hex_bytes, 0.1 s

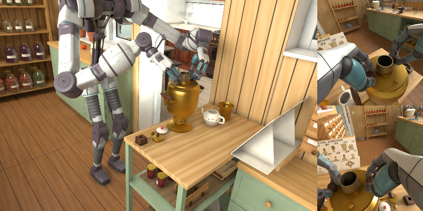R 110 402 1166, 54 82 18, 30 0 -95, 15, tips 21 42 152, 34 77 154, 8 77 154. L 208 403 1244, -40 90 -16, -38 -1 93, 15, tips 22 -41 152, 34 -76 154, 8 -77 153. Base. Camera 708, 2 43 90, 100 -5 0

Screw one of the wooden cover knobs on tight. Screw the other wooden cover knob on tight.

8047FB8027788018C5FFD80080080080080080080080080080080080078B8058F5FFF7FA80D806800800800800800800800800800
